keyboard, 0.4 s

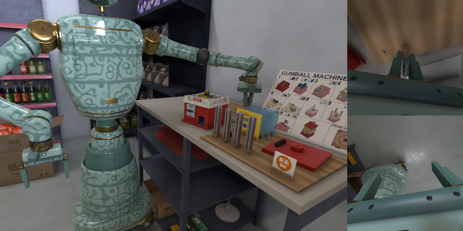R -436 437 617, 0 100 0, -86 0 -52, 110. L 397 247 1035, -1 100 1, 100 1 -1, 15. Base. Camera 1143, 1 29 96, 100 -3 0

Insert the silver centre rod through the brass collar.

L> a2 r30 q1 x14
